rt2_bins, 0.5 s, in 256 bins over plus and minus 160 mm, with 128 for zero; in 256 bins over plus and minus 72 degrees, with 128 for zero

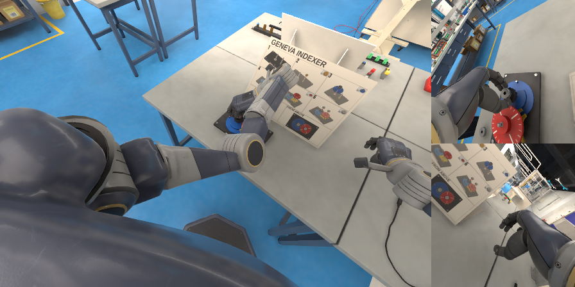R 550 -328 136, 34 -9 -94, 94 2 34, 43, tips 15 18 124, 24 76 125, 6 76 125, -10 40 66, -22 39 60. L 568 140 88, 0 0 -100, 34 -94 0, 26, tips 15 -27 124, 24 -67 125, 7 -67 125, -10 -40 66, -21 -39 60. Camera 95 27 662, 45 22 -87, 43 -90 0

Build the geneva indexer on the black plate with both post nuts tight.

0 128 128 128 128 128 128 140 128 128 128 128 128 128 128 128 128 128 128 128 128 128 128 128 128 128 127 128 95 243 130 106 120 126 138 125 127 138 124 128 128 126 129 128 126
